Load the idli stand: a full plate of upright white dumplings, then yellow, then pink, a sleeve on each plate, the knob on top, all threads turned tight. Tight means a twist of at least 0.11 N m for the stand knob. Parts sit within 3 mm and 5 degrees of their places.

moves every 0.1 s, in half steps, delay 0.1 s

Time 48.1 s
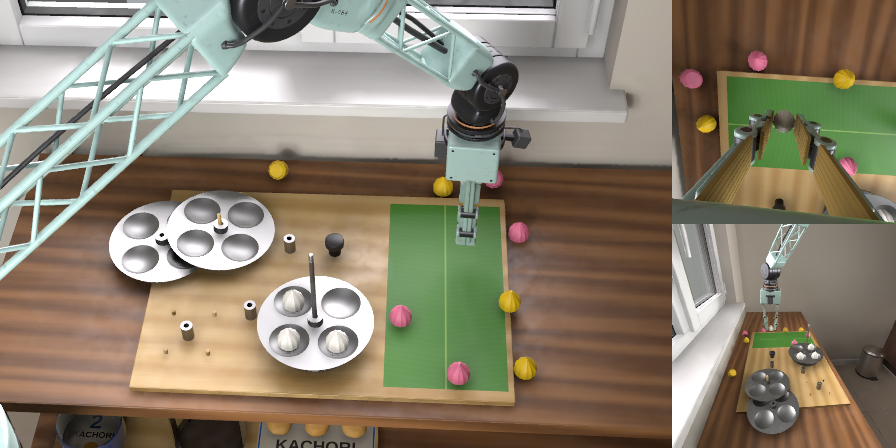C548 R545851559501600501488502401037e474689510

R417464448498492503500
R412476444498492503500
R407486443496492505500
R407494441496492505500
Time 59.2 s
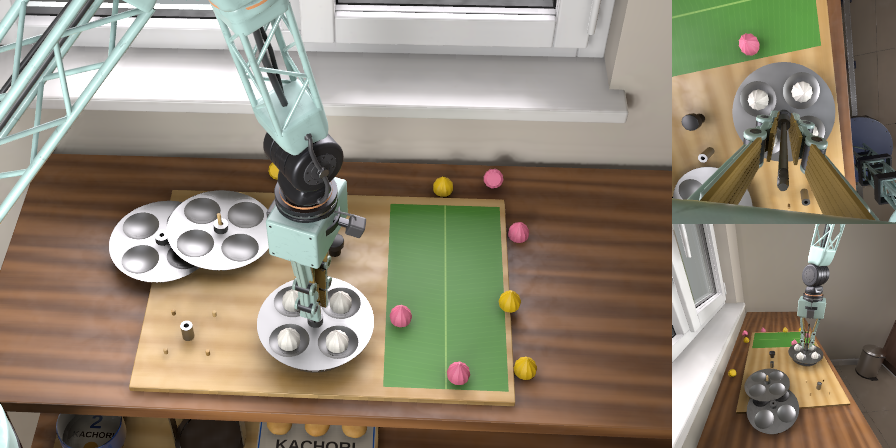C548 R483852516500600500463500407019e453654496

hold
hold
hold
hold
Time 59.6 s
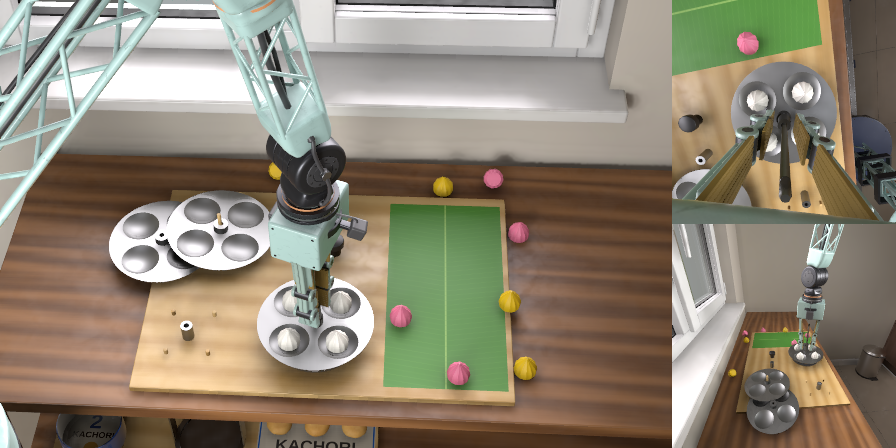C548 R483853516500600500463500407034e454655497

hold
hold
R500482500
R494464501500500500512
R466454509500496500500
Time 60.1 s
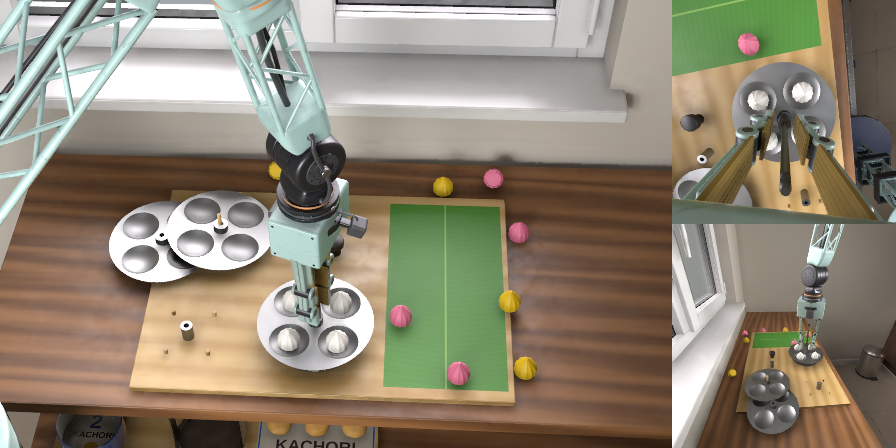C548 R483850517500600500463500407034e453654496

R440460523500492500500
R424470541500486500500
R424476558500482500500
R431484579499480502500
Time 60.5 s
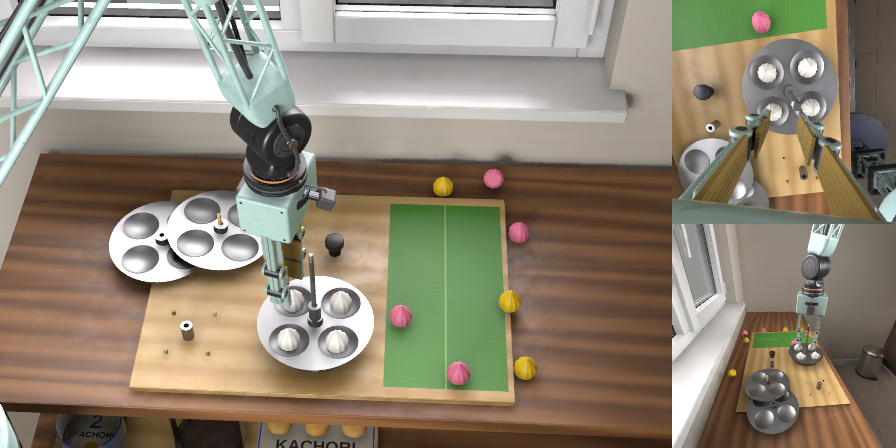C548 R470842523501600500470501405046e442646498

R437490591500478503500
R445496597500476503500
R450500600500474503500
R451506603502474504500
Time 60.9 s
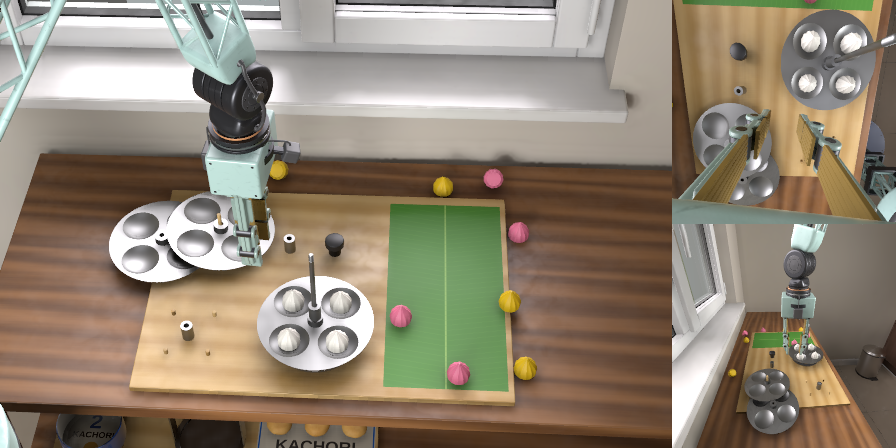C548 R457840542501600499487499401046e429645510

R452510601503474502500
R454518595503474502500
R453526587503474502500
R457538570503476502500
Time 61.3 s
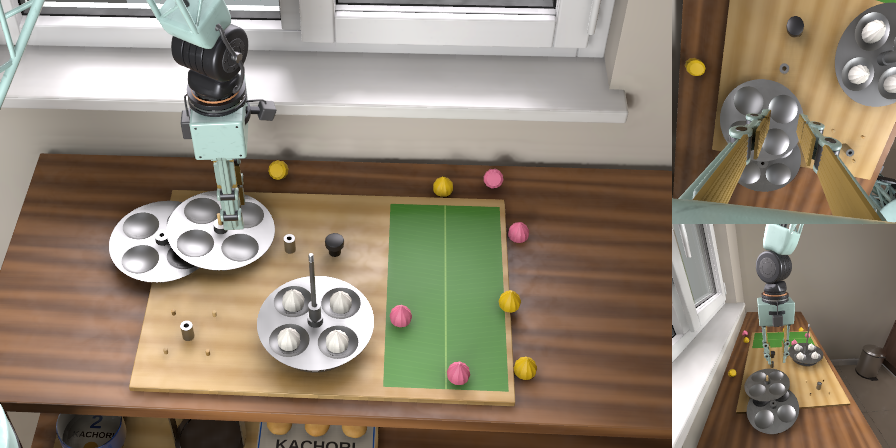C548 R447843563501600498506498400046e420649524

R463544550504476501500
R475552524506480502500
R485552504504484501500
R492534497503492502500
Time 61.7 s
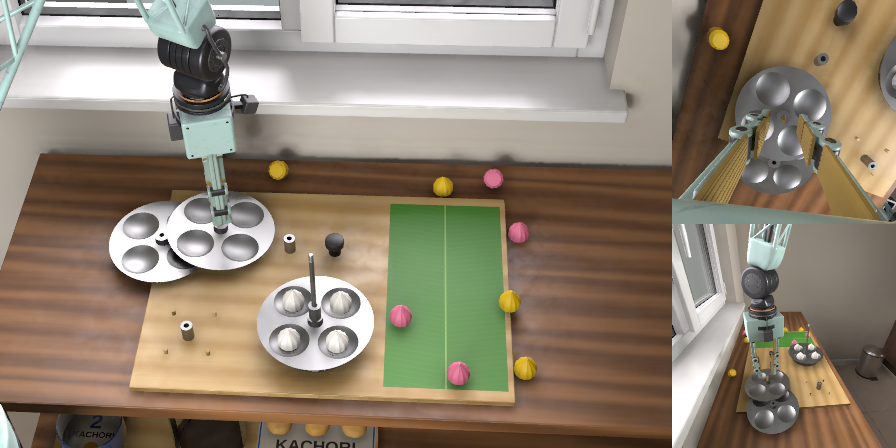C548 R440852571501600499522499402046e417657534

R497512498
hold
hold
R503518500498500509500
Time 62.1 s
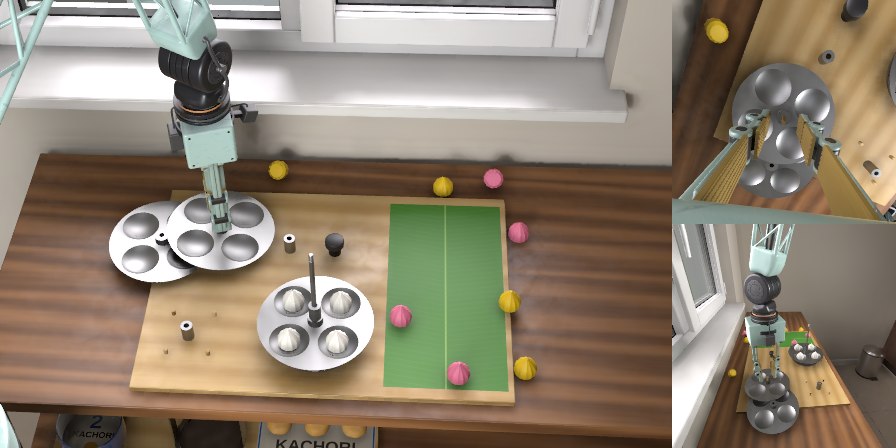C548 R439855571500600500524500403046e418660536

R504532501498500516500
R505534504498500513500
R500524500
R500510500502500501500
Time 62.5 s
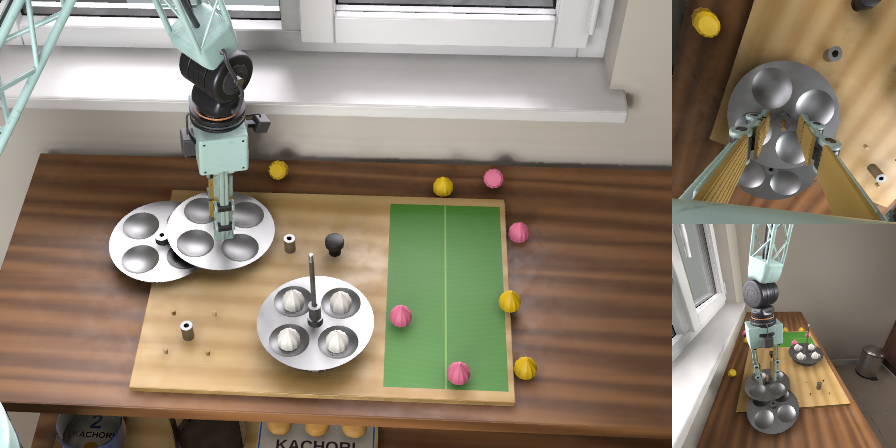C548 R440861571492600498524500403046e424665538

R500506500
hold
R498500499500500500469
hold
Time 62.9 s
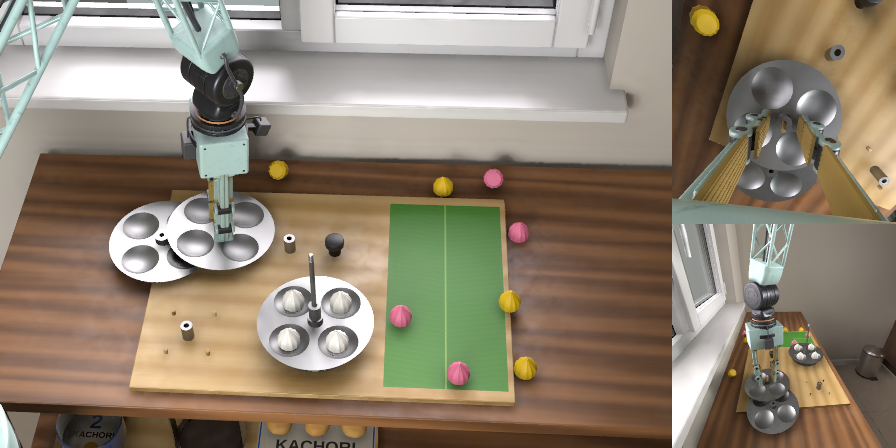C548 R440862571492600499524501403046e425667539

hold
hold
hold
hold
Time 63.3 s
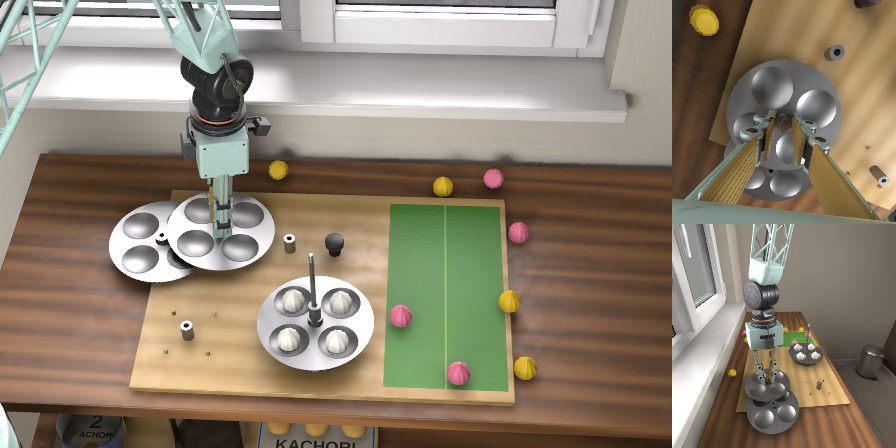C548 R440862571492600499524501403025e425667539

hold
hold
R497488500502500491500
R496472499503500482500
R494452501
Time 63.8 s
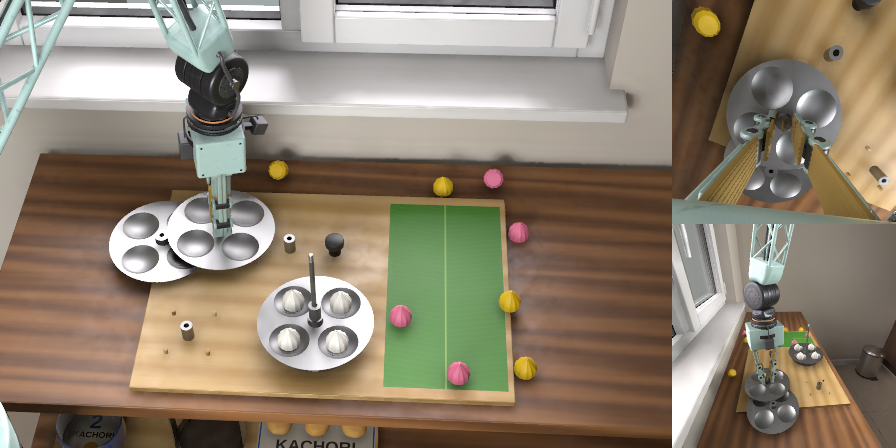C548 R439861571496600500524501403025e423666538

R499440502501500496500
R500438500
R502436497
R514434488
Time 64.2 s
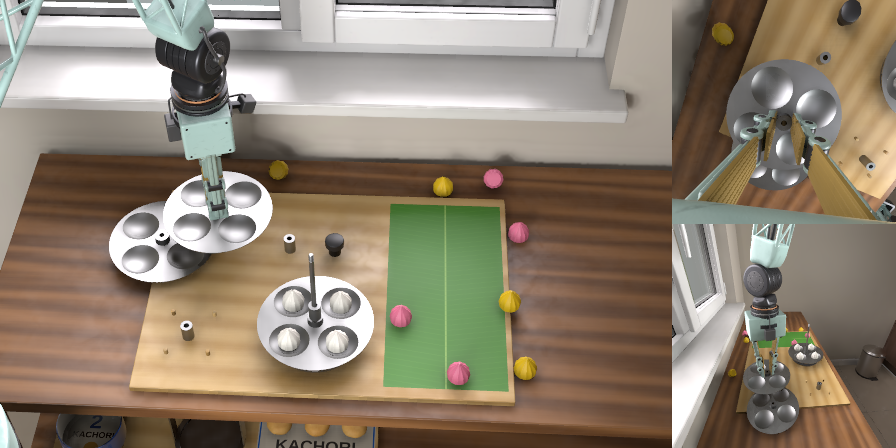C548 R439848571500600501524501403025e416656533

R530428477
R544424465
R551422458
R556424455498500499500
